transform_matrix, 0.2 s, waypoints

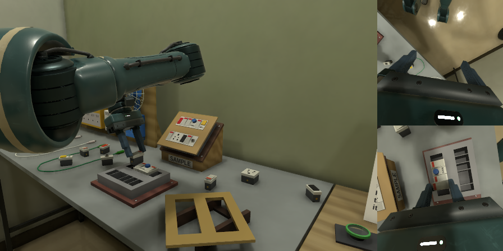R 402 -278 869, -30 -37 -88, -76 64 0, 41. L 296 148 1028, 0 0 -100, 0 100 0, 110. Base. Camera -327 -431 1116, 97 -1 -22, -1 -100 0
right matrix: -0.568 -0.765 -0.304 0.402 -0.671 0.644 -0.366 -0.278 0.476 -0.004 -0.880 0.869; gripper: 0.041
left matrix: -1.000 0.000 -0.003 0.296 0.000 1.000 0.001 0.148 0.003 0.001 -1.000 1.028; gripper: 0.110
base: 0.000 0.000 0.000

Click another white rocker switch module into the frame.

right matrix: -0.568 -0.765 -0.304 0.402 -0.672 0.644 -0.366 -0.278 0.476 -0.004 -0.880 0.862; gripper: 0.031
